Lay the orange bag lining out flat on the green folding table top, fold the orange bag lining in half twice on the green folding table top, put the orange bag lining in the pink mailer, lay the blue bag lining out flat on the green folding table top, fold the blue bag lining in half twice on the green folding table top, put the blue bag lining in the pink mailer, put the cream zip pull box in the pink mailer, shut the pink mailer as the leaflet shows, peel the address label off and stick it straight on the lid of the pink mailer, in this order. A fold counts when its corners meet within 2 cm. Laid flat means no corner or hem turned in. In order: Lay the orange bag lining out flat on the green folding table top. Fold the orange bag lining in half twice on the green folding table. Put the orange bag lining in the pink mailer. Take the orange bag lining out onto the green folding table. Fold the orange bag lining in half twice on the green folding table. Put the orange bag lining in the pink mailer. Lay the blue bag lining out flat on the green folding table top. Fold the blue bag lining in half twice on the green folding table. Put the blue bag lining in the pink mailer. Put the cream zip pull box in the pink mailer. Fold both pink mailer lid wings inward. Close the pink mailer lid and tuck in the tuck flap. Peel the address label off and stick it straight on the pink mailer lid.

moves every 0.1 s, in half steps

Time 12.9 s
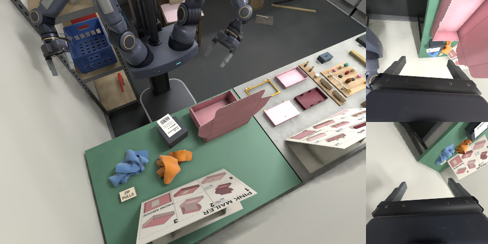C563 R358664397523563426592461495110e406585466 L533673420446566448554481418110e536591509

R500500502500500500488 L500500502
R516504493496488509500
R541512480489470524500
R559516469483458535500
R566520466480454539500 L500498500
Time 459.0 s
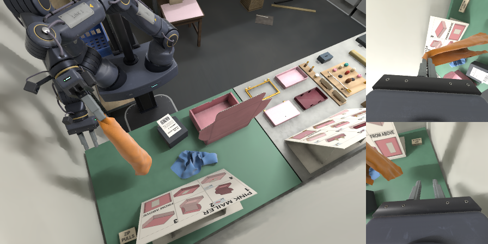C563 R399690315519571432404501474030e385579392 L445612308553556437471582549002e438594418

hold
hold
hold
hold
hold
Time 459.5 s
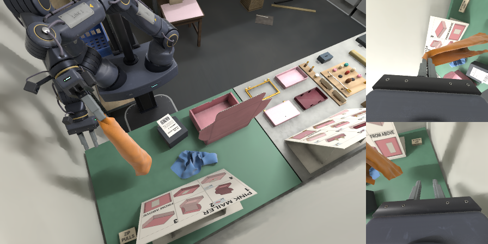C563 R399690315519571432404501474030e385579392 L445612308553556437471582549002e438594418

hold
hold
hold
hold
hold
hold
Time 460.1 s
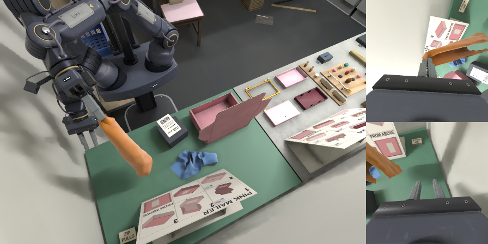C563 R399690315519571432404501474030e385579392 L445612308553556437471582549002e438594418

L504500503
L506504499500504500500
L509510493500510502500e526486504
L507516491500516502500e544478505
L504516488500524502500e558474507
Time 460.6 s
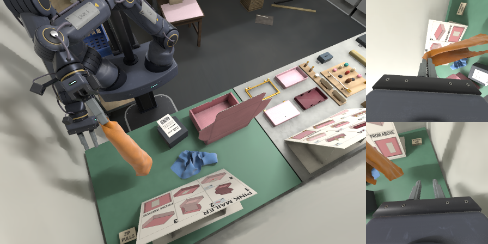C563 R399690315519571432404501474030e385579392 L446615306547557433474582551002e443592419

L495510491500528500500e562474505
L486502496500530500500e564476506
L478494501500532502500e564480506
L475486506500530502500e558486505
L474482508500526502500e548490503
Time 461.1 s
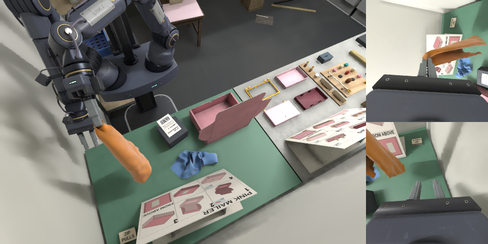C563 R399690315519571432404501474030e385579392 L441614305527557423488582556002e459586420

L478482509500520500500e536494501
L485486508500514500500e524496500
hold
hold
L501498504
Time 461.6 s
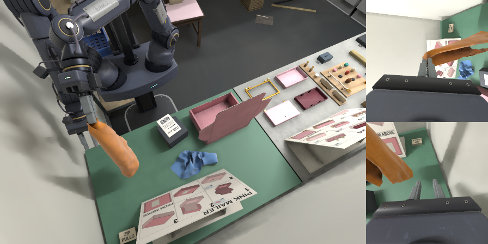C563 R399690315519571432404501474030e385579392 L438612306521558421492582557002e464585420

hold
R513488510496496499500
R527474520490488497500
R546458531485482494500
R559448537481478493500
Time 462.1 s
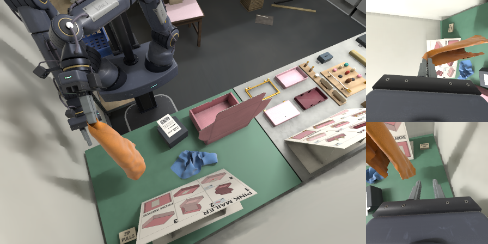C563 R405684319527565429406501465030e381578397 L438612306521558421492582557002e464585421

R570442533479478493500
R580440522481478493500e491494545
R585440511483480491500e505496535
R585444501483482491500
R575452499485484492500
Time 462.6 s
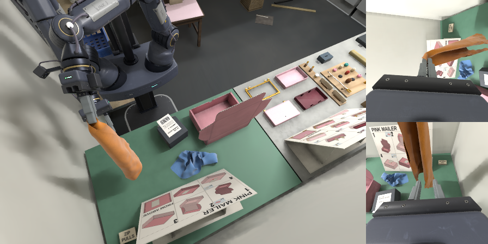C563 R425670322544551426414500449030e380577407 L438612306521558421492582557002e464585420

R563460499489486494500
R538474500
R516488502
R504496503
hold
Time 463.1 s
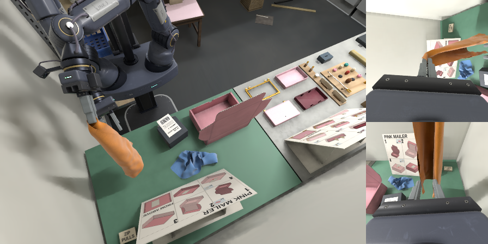C563 R432665322549547426416500445030e382576409 L438612306521558421492582557002e464585421

hold
hold
hold
hold
hold
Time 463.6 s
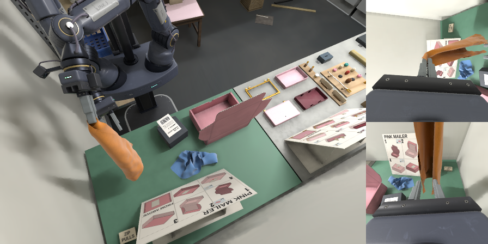C563 R432665322549547426416500445030e382576409 L438612306521558421492582557002e464585421

hold
hold
hold
hold
hold
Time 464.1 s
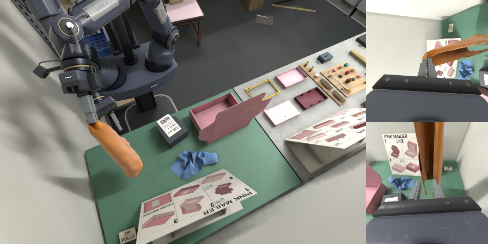C563 R432665322549547426416500445030e382576409 L438612306521558421492582557002e464585421

hold
hold
hold
hold
hold
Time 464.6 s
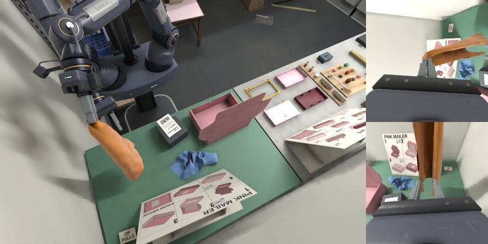C563 R432665322549547426416500445030e382576409 L438612306521558421492582557002e464585421

hold
hold
hold
hold
hold
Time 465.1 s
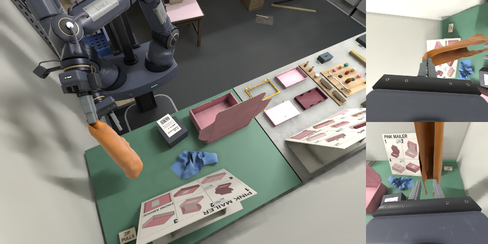C563 R432665322549547426416500445030e382576409 L438612306521558421492582557002e464585421

hold
hold
hold
hold
hold
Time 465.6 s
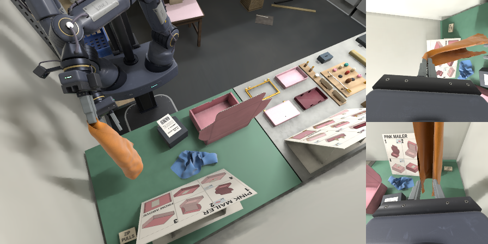C563 R432665322549547426416500445030e382576409 L438612306521558421492582557002e464585421

hold
hold
hold
hold
hold
hold
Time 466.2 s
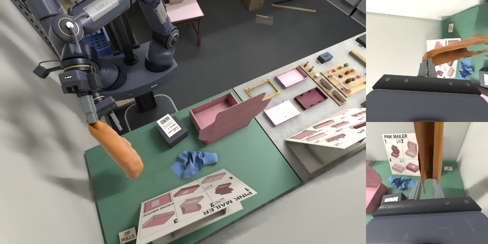C563 R432665322549547426416500445030e382576409 L438612306521558421492582557002e464585421

hold
hold
hold
R500498502498500500500e487502492
Re470502483
Re459504478
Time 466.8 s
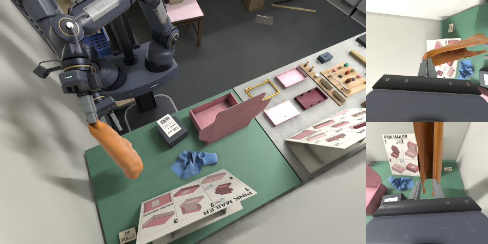C563 R432665322549547426416500445030e379577407 L438612306521558421492582557002e464585421

Re459504480
Re461506480
Re465506480
R500504502496502497483
R498522500487506494500
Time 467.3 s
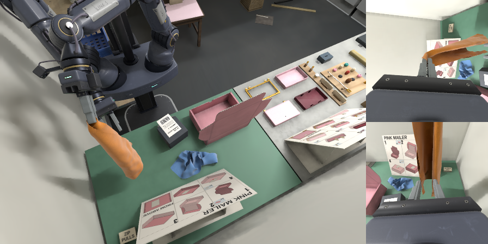C563 R432666321548545425416500446030e371578402 L438612306521558421492582557002e464585421

R500542502477510489500
R503554505474512484500
R506552501478510485500
R508540489483506489500
R511526477491504495500e565544445
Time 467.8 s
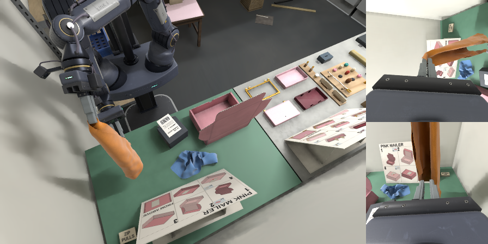C563 R433679319545525414412500453013e410586385 L438612306521558421492582557002e464585421

R517516468494502497500e524526461
R520512465e503518466
R520512465e493514465
R520510465e487510464
R519512466e487512464
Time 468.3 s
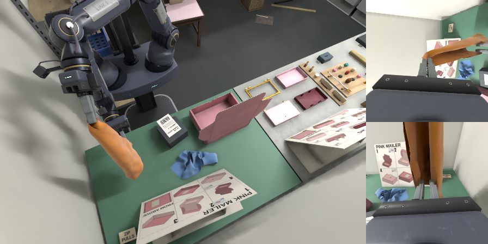C563 R438682310545524414411500454013e412591375 L438612306521558421492582557002e464585421

R516510472500500500533e486510472
R508504485e490506484
hold
hold
hold
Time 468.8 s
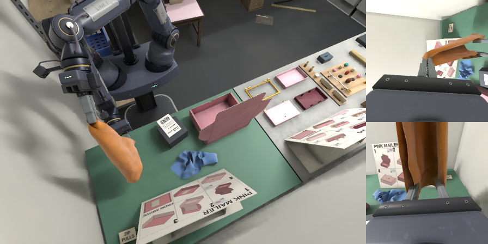C563 R439684307545524414411500454047e410593372 L438612306521558421492582557002e464585421

hold
hold
hold
hold
hold
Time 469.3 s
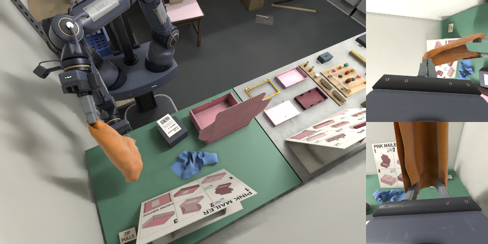C563 R439684307545524414411500454046e410593372 L438612306521558421492582557002e464585421

hold
hold
hold
hold
hold
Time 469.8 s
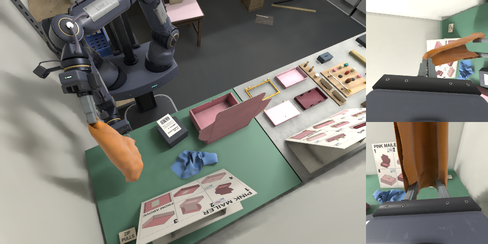C563 R439684307545524414411500454046e410593372 L438612306521558421492582557002e464585421

hold
hold
hold
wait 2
R501498504502500500514
R503498507502502502500
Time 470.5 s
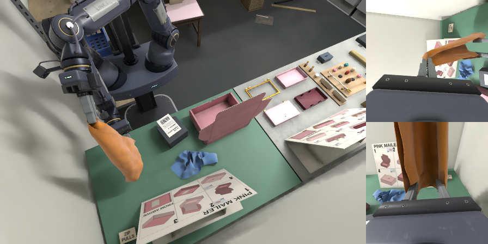C563 R439684307545524414411501454046e410592372 L438612306521558421492582557002e464585421

R505498507502504502500
R507498507504504503500
R505496507
R503492507502502500500
R501486506
